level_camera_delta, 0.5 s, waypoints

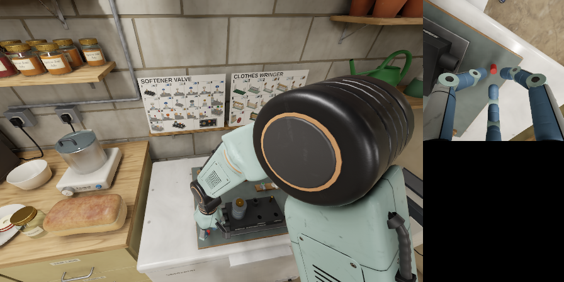R -12 640 277, 0 100 0, -99 0 -15, 25, tips 0 -21 146, 18 10 146, -18 10 147. Base. Camera 704, 0 63 78, 100 0 0

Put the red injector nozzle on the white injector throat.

R500529500500500500501t500500500i500500500m500500500 B500500500
